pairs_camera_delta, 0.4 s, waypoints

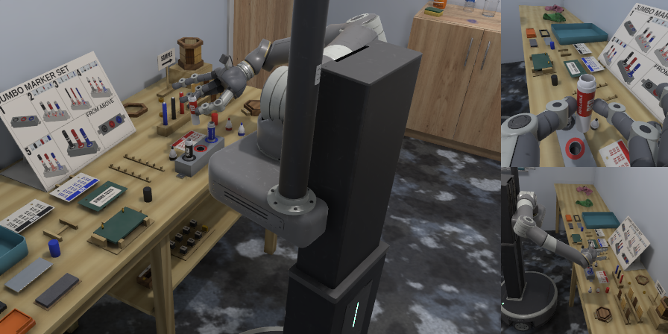R -161 -185 1592, -76 61 -22, -59 -50 63, 19, tips 0 -21 176, 30 103 172, 0 21 178, -30 103 172. Camera 1717, 4 -84 -55

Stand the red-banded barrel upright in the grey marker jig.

position x=+11 y=+57 z=+50 rotation rx=-7.7 ry=-19.7 rz=-7.3 grip=-15 thumb thumb_x=+0 thumb_y=+5 thumb_z=-2 index index_x=+0 index_y=+0 index_z=+0 middle middle_x=+0 middle_y=-7 middle_z=-3 ring ring_x=+0 ring_y=+0 ring_z=+0
